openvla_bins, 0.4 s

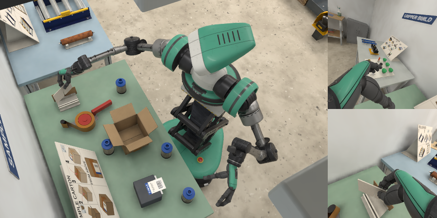R -554 -125 1709, -25 79 56, -87 -43 21, 0, tips 15 39 124, 23 53 125, 6 52 125, -10 42 56, -22 42 51. L 198 335 1265, -79 54 28, -39 -80 45, 96, tips 15 12 123, 21 -106 124, 4 -106 125, -13 -107 122, -28 -104 102. Base. Camera 1577, 5 -51 -86

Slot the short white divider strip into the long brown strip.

121 121 133 130 100 79 0 128 128 128 128 128 128 128 128 128 128 128 128 128 128 128 128 128 128 128 128 128 255 128 128 128 128 128 128 128 128 128 128 128 128 128 128 128 128 128 128
